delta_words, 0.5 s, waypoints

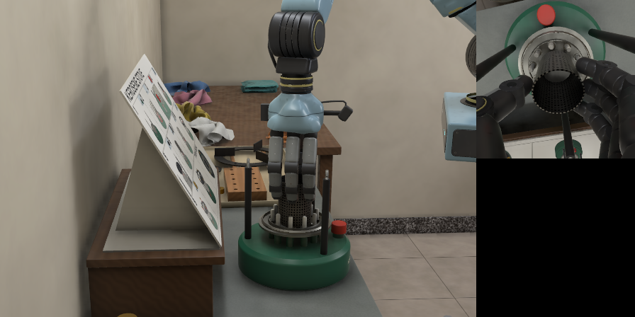R 107 399 1172, 1 100 -3, -19 -3 -98, 63, tips 0 -42 176, 30 34 177, 0 45 179, -30 33 177. Base. Camera 1369, 0 29 96, 100 0 0

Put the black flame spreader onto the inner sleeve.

R right 0 tipaway 0 open 14t500492499i500513501m500506499r500514501 B500500500
